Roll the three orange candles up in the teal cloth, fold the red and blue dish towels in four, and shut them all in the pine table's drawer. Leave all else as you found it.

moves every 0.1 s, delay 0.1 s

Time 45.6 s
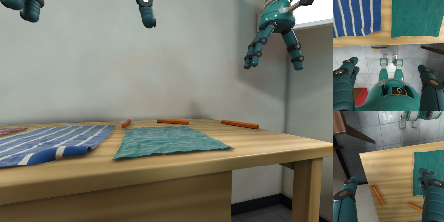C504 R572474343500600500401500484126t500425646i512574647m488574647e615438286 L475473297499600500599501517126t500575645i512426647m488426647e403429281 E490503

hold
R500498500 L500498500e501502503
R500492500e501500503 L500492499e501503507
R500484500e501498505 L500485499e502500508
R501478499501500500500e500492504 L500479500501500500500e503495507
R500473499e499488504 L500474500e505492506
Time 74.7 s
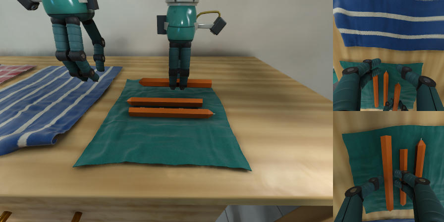C539 R505539328500600499494499400016t500483645i512516646m488516646e573473300 L460530321500600500506500600033t500525646i512476647m488476647e394463287 E500538

R494512500
R498507500
R500504500
hold
hold
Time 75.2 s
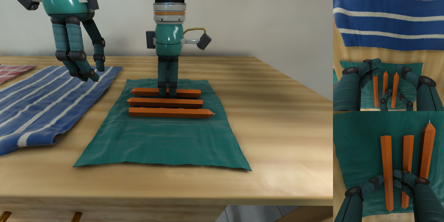C539 R501545328500600499494499400016t500483645i512516646m488516646e569476300 L460530321500600500506500600033t500525646i512476647m488476647e393463287 E500538

R501500499t500507498i500495499m500495499 Lt500499500i500501500m500501500
R501499499t500502499i500498499m500498499 Lt500495499i500503499m500503499
R500499500t500499500i500501500m500501500 Lt500499500i500501500m500501500
R500497501t500498500i500502500m500502500 L501500501t500496498i500503499m500503499
R500492501t500497500i500504500m500503500 L505501505t500501500i500500501m500500501
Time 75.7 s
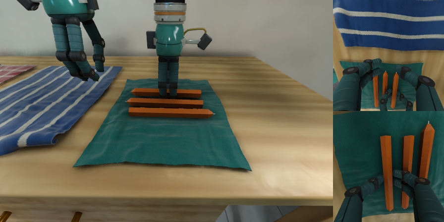C539 R501544328500600499494499400019t500481645i512517646m488517646e569476300 L460530321500600500506500600029t500523645i512477646m488477646e394463287 E500538

R502487501t500496500i500504500m500504500 L510502511
R507484506t500495500i500506500m500506500 L517503520
R513483512 L524505528
R522487520 L528506533
R530493526501499500500t500499500 L530506534
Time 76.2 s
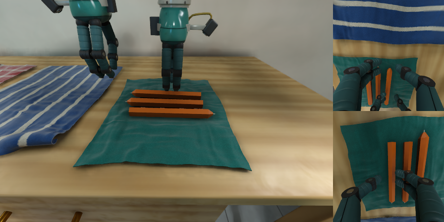C539 R505537331500600499494499400031t500476645i512523646m488523646e573471300 L469532331500600499506501600029t500523645i512477647m488477647e406466295 E500538

R532496528 L529505533
R530497526 L527505530
R523498520 L520504523m500500499
R515499513 L512503516
R507499506 L506501508
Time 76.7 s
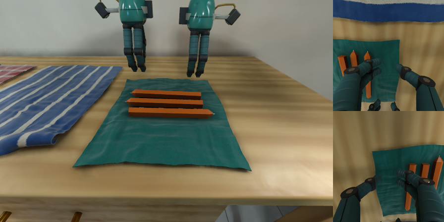C539 R519535343500600500495500400032t500475645i512524646m488524646e579470298 L482534345500600499506501600029t500523645i512477647m488477647e422469300 E500538

hold
R499500500
L499500500
hold
hold
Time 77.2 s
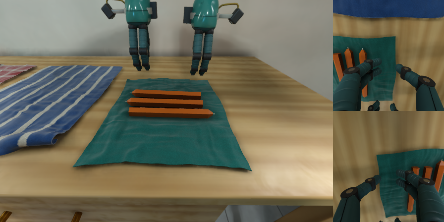C539 R521535345500600500495500400032t500475645i512524646m488524646e579470298 L483535347500600500506500600029t500523645i512477647m488477646e425469300 E500538

R500505502t500501500i500499500m500499500 L500507498
R500511504500501500500t500505499i500496499m500496499 L500514497
R500517504t500501500i500499500m500499500 L500521496
R500518504t500505499i500496499m500496499 L499523497500499500500
R500518503t500499501i500500501m500501501 L499521498
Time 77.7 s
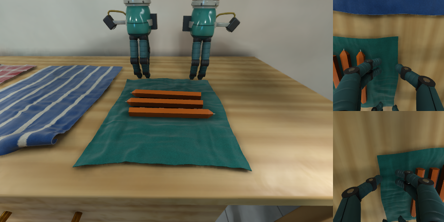C539 R521540346500600500494500400027t500478645i512522646m488522646e578472299 L483541346500600500506500600029t500523645i512477647m488477646e425471300 E500538

R500515501 L500515500
R500510500 L501510500
R500506500i500501500 L500506500
Rt500499500
Li500500499
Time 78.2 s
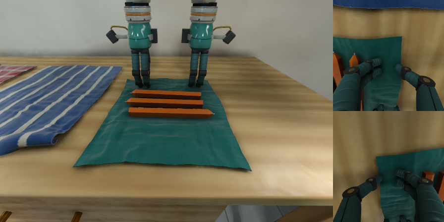C539 R521545347500600500494500400028t500477646i512522647m488523647e577476298 L483547346500600500505500600029t500523645i512477647m488477646e425475300 E500538

hold
L500501500
L500501500
L500502500
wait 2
R500502500 Lt500498500i500501500m500501500
Lt500495499i500503500m500503500
R500503500 Lt500492498i500506499m500506499
Ri500501501
Lt500497499
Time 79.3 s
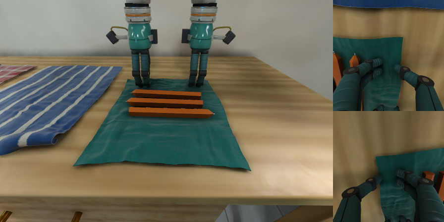C539 R521545347500600500494500400029t500476645i512522646m488522647e577476299 L483548346500600500505500600023t500519644i512479646m488479646e425476300 E500538

Li500501500m500501500
Lt500501501i500500501
Lt500502501i500499501
L500502501t500502501m500499501
Ri500502501
Lt500502501
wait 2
Rt500505500i500496500m500495500 L499503501t500500501m500501500
Ri500495500 Lt500496499i500503499m500504499
Rt500505500m500495500 Lt500491497i500507498m500507498
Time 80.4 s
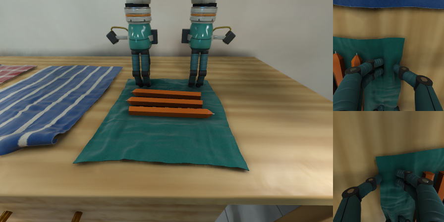C539 R521545347500600500494500400027t500477645i512522647m488522647e577476299 L483548346500600500506500600019t500518645i512482646m488481646e425476300 E500538

Rt500505500i500495500m500495500 Lt500489496i500509498m500509498
Rt500505500i500495500m500495500
Rt500505500m500495500 L500502501t500495499i500506499m500506499
Rt500505500i500496500m500495500 L500502501t500496499i500504499m500505499
R501504500t500505500i500496500m500495500 Li500504499m500504499
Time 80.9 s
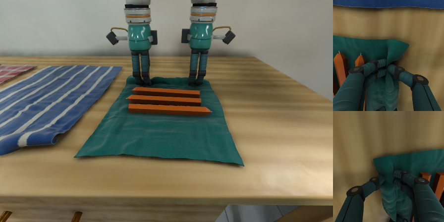C539 R520545347500600500494500400012t500485646i512514646m488514646e577476299 L483548346500600500505500600000t500506641i512491643m488491644e425476300 E500538

Rt500505500i500496500m500495500 L500503500t500497499m500504499
Rt500505500i500496500m500495500 Li500503500
Rt500505500i500496500m500495500 Lt500496499i500503500
Rt500505500i500496500m500495500 L500503501i500503500
Rt500506500i500496500m500495500 L500504501m500504500
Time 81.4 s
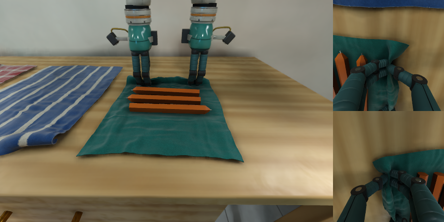C539 R521545347500600501494501400000t500491646i512509646m488508647e577476299 L483548346500600500505500600000t500506642i512492644m488492644e425476300 E500538

Rt500506500i500495500m500494500 Li500504499m500504499
Rt500506499i500495500m500494499 Lt500495498
R501504499t500503499i500494500m500498499 L500503501m500504499
Rt500505498i500497499m500496498
Rt500510496i500494497m500492497
Rt500515493i500491495m500489495
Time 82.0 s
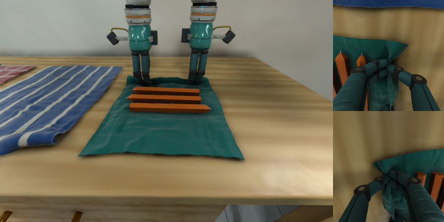C539 R520545347500600501494501400000t500494647i512506647m488506647e577476299 L483548346500600500506500600000t500506642i512492644m488493644e425476300 E500538

Rt500517491i500488494m500487494
R501503499
hold
R501503500t500516492i500489495
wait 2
R501500499 L500500500i500505499
R500496498500500499500 L500496498
R500489495501500499500 L500489494501500500500m500505499
R499483490502500499500 L500483489503500499500t500494498
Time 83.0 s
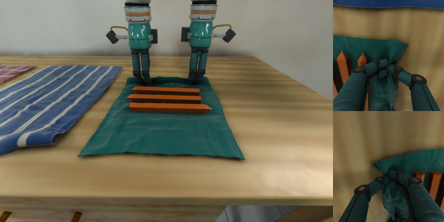C539 R520543346501600501494501400000t500494646i512506647m488505647e578474298 L483546344500600501505499600000t500506642i512493644m488493644e424475299 E500538

R498482482504500500500 L500482482504500499500m500505498
R498483476506500500500 L499484477506500500500t500493497i500505498
R499487472507500500500 L498488472507500500500i500506498m500506498
R499491470508500500500 L498492470508500500500
R498497471507500499500 L498497471507500500500
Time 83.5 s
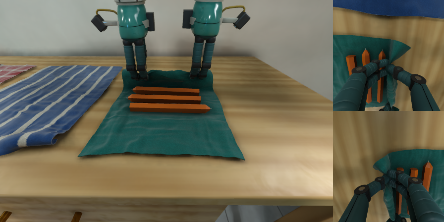C539 R519535333501599513494513401000t500494646i512506647m488505647e587469296 L483538332501599513505487599000t500506643i512493645m488494645e413470297 E500538

R498500473506500499500 L499500473506500500500t500493497
R499503476506500500500 L499503476506500499500
R499504478505500500500 L499505478505500499500t500492497
R499505480504500500500 L498506481504500500500i500506498
R499505483504500500500 L498506483504500501500
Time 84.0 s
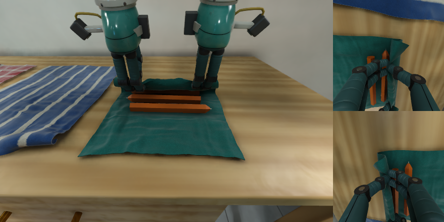C539 R519536322502597523494523403000t500494646i512506647m488505647e591470294 L482539321502597523505477597000t500506643i512493645m488493645e408470295 E500538

R500505485503500500500 L499505485503500500500i500507497m500507497
R500505486502500500500 L500504486503500500500t500492496
R500504490502500499500 L499504490502500500500
R499503494 L499503494501500500500
R499501497501500500500 L499502497
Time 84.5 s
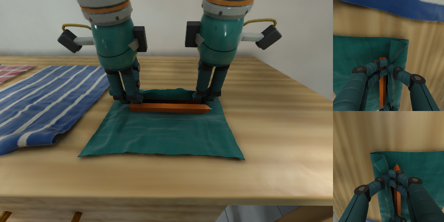C539 R518538315502596529495529404000t500494646i512506647m488505647e591472294 L482541313502596529505471596000t500505643i512493645m488493645e406473294 E500538

hold
hold
hold
R500500501498500500500t500513493i500492495m500490495 L500500501499500500500t500494497i500505498m500505498
R500500502496500500500t500499497i500503498m500502498 L500499502497500500500t500505500i500496500m500495500
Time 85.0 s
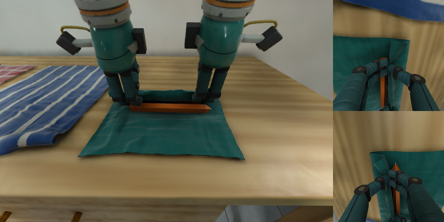C539 R518538315502596529495529404000t500494646i512506647m488505647e591472294 L482541313502596529505471596000t500505643i512493645m488493645e406473294 E500538

R501500502494500500500t500484499i500516499m500516499 L500499502494500500500t500517502i500485501m500485501
R501499503493500500500t500479500i500519501m500520500e500495501 L500499502493500501500t500521502i500482501m500481501
R500499503492500501500t500481501i500517501m500518501 L501499503492500501500e504495503
R500499503492500501500t500490500 L501499503492500500500
R500499503492500500500t500497500i500503500m500504500 L501499503492500500500
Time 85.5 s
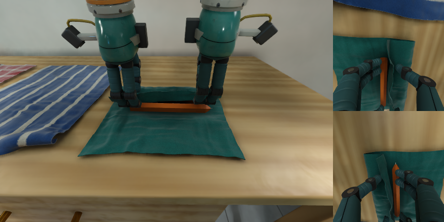C539 R518538316501599517494517402033t500474646i512524647m488524647e591471294 L482541314501599517505483598032t500525645i512476646m488476646e407472295 E500538

R500499503492500500500i500501500 L500499503492501500500
R500499503492500501500 L500499503492501501500i500499500
R500500503492500501500 L500499503492500501500
R500501504490500501500 L501499504490500500500
R500502504488500501500 L501500505488500500500
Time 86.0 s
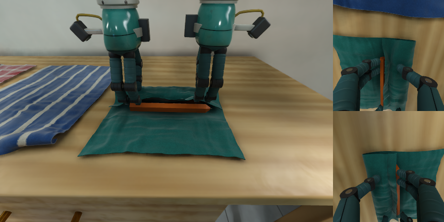C539 R518537317500600499494499400036t500473646i512526647m488526647e589471295 L482540316500600499506501600036t500527645i512474646m488474646e410471296 E500538

R500503502489500500500 L500501502489500501500
R500504497492500500500 L500502496492500501500
R499503489495500500500 L499501489496500500500
R499501483 L499501484
R500500481 L498501481
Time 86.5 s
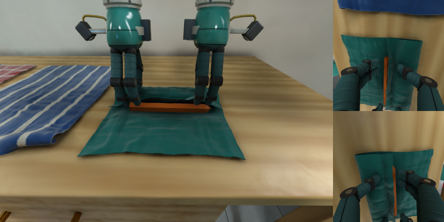C539 R518539313500599485494485401036t500473646i512526647m488526647e588473295 L482541312499599487506513599036t500527645i512474646m488474646e411473296 E500538

R500501481 L498501481
R499500481 L499501481
R499498481501500500500 L499499481
R499493480503500500500 L499494480502500500500
R499488479505500500500 L498488479504500500500
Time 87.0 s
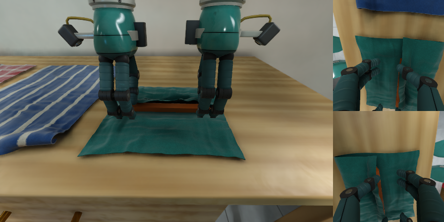C539 R518538304500599487494487401036t500473646i512526647m488526647e590473294 L481540303500599488506512599036t500527645i512474646m488474646e408473295 E500538

R499488472506500500500e505490499 L498486475506500500500
R500492465507500500500e503492499 L498488472507500500500e494489498
R500497466506500500500 L498492474507500500500
R500500473504500500500 L498496480505500500500
R500501485 L498499489
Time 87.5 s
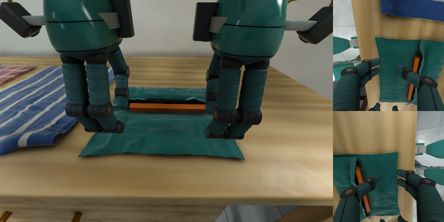C539 R517534288500600499494499400036t500473646i512526647m488526647e592470294 L480535290500600500506500600036t500527645i512474646m488474646e405469294 E500538

R500500495
hold
hold
R500505504t500503500i500497500m500496500 L501507500t500497500i500503500m500504500
R499511508500499499500t500504499m500497499 L501515499i500502500m500502500
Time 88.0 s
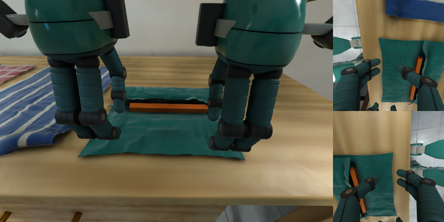C539 R517535286500600500494500400036t500473646i512526647m488526647e592471294 L480535288500600501506499600036t500527645i512474646m488474646e405469294 E500538

R499516509t500503500i500497500m500497500 L500522499i500502500m500502500
R500519508t500504499i500497499m500497499 L500524500500499500500t500497500i500502500m500502500
R500518504t500501500i500499500m500499500 L500521500t500492498i500506499m500506499
R500514501 L500515500500500500500t500499500i500501500m500501500
R500510500t500499501 L500510500t500502501
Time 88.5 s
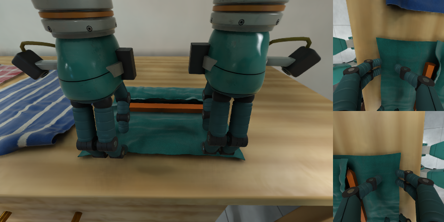C539 R517543289501600499495499400028t500478645i512522646m488522646e591476293 L480546288500600500505500600024t500520644i512479646m488479646e406476293 E500538

R500506500 L500505500
Rt500499500 L500502500
Lt500502500i500498501
Lt500503500
R500500501 Lt500503501
Lt500503501
R500501500 Li500497501
R500502500 Lt500503501i500497502
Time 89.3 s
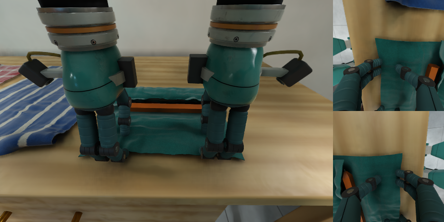C539 R517546290501600500495500400029t500476645i512522646m488522646e591478293 L480547288500600500506500600027t500523645i512479646m488478646e406477293 E500538

R500502500
Li500496502
Lt500503501
hold
Rt500504500i500496500m500497500 Lt500498500i500502501m500503500
R500502500i500495500m500496500 Lt500496500i500504500m500504500
Rt500504500 Lt500495500
Rt500504500i500495500m500496500 Lt500495500i500504500m500504500
R500503500t500504500i500496500m500496500 Lt500495500i500504500m500504500
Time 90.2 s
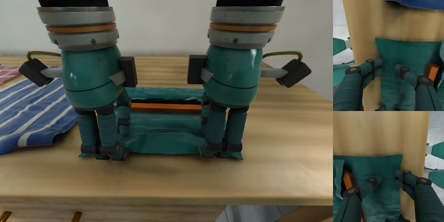C539 R517546290501600500495500400023t500479645i512519646m488519646e591478293 L480547288500600500506500600022t500520645i512481646m488481646e406477293 E500538

Rt500505500i500496500 Lt500495500m500504500
Ri500496500m500496500 Lt500495500i500504500m500504500
Rt500504500i500496500 Lt500495500m500504500
Rt500504500i500496500m500496500 Lt500495500i500503500m500504500
Rt500504500i500496500 Lt500495500i500503501m500504500
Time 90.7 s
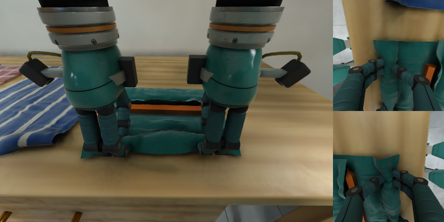C539 R517546290501600500495500400012t500484645i512513646m488514646e591478293 L480547288500600501506499600010t500514645i512487646m488487646e406477293 E500538

R501502499t500504500i500496500m500496500 Lt500495500i500503501m500504500
Rt500504501i500496501 Lt500496500i500504500m500504500
Rt500504501i500496501m500497501 Lt500495500i500504500m500505500
R500503500t500505500i500496500m500496500 Lt500495500i500504500m500505500
Rt500506500i500495500 Lt500495500i500504500m500505500
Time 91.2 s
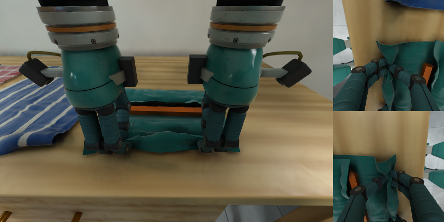C539 R517546290501600500495500400001t500490646i512507647m488509647e591478293 L480547288500600501506499600000t500508646i512492646m488493647e406477293 E500538

Rt500506500i500495500m500495500 Lt500501500i500505500m500506500
R501503499t500501500i500495500 Lt500501499i500505500m500507499
Ri500498499m500495500 Li500506500
R501503499i500499499m500494500 Lt500498500i500504500m500503499
Rt500507497i500495498m500497498 Lt500493497i500503498m500505497
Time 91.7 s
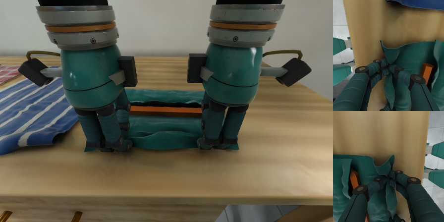C539 R517546290501600500495500400000t500491647i512504648m488506647e591478293 L480547288500600500506500600000t500510646i512495647m488496648e406477293 E500538

Rt500512495i500491497m500494497 L500502501t500487495i500507496m500509496
Rt500517493i500488495m500491495 Lt500484493i500510495m500512494
Rt500517492i500488494m500490495
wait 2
R501500500 L499499500
R500496502 L500495502499500500500
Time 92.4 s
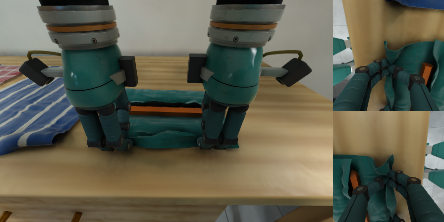C539 R517546290501600500495500400000t500492646i512504647m488505647e591478293 L480547288500600500506500600000t500508646i512496647m488496647e406477293 E500538

R500489507499501500500 L501489507498500500500
R500485513498501501500 L502484512498500500500
R501484520497500501500 L502483519496500500500
R501485525495500500500 L502485526495500500500
R501488530494500500500 L501488530494500500500
